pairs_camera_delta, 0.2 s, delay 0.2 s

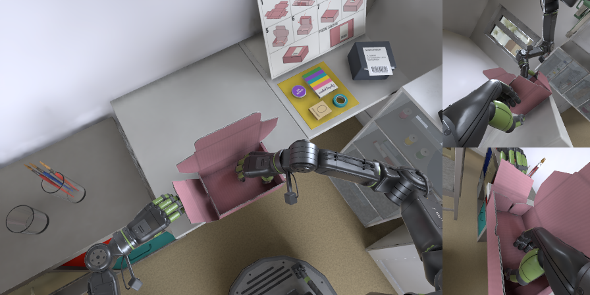R 100 96 916, 2 38 93, -99 -14 8, 50, tips 16 14 124, 21 79 126, 4 79 125, -13 80 121, -27 82 109. L -121 180 838, 52 -23 82, -61 58 54, 23, tips 15 -28 124, 21 -66 125, 4 -66 125, -12 -67 121, -27 -69 109. Base. Camera 903, -2 -38 -92

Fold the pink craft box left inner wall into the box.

R: position x=+5 y=+7 z=+13 rotation rx=-0.5 ry=+1.6 rz=-0.8 grip=-2 thumb thumb_x=+0 thumb_y=+1 thumb_z=+0 index index_x=-1 index_y=-4 index_z=+0 middle middle_x=+0 middle_y=+2 middle_z=+1 ring ring_x=+0 ring_y=+0 ring_z=+0 little little_x=+0 little_y=+1 little_z=-1 | L: position x=+34 y=-38 z=-13 rotation rx=+3.6 ry=-6.6 rz=-3.1 grip=+13 thumb thumb_x=+0 thumb_y=+7 thumb_z=+0 index index_x=+0 index_y=-7 index_z=+0 middle middle_x=+0 middle_y=-9 middle_z=+0 ring ring_x=+0 ring_y=-7 ring_z=+0 little little_x=+0 little_y=-7 little_z=+0 | base forward=+0 left=+0 turn_left=+0.0
